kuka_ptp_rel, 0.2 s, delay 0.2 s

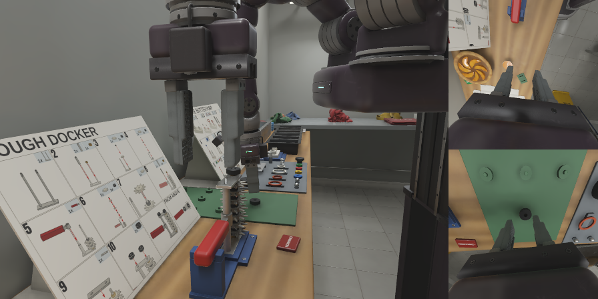R joints -24 42 45 97 3 2 -162, 298 -83 66, -10 -4 -99, 6 -100 4, 41. L joints 43 11 38 100 1 30 41, 313 420 263, 0 0 -100, -99 11 0, 42. Torso joints 888. Base. Camera 246 719 326, 16 -97 -19, -99 -16 -2

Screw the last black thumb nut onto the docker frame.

R: PTP_REL {A1 0.05, A2 0.05, A3 0.23, A4 0.07, A5 -0.13, A6 -0.73, A7 0.06}
L: PTP_REL {A1 -0.04, A2 0.08, A3 -0.02, A4 -0.09, A5 -0.02, A6 0.05, A7 0.05}
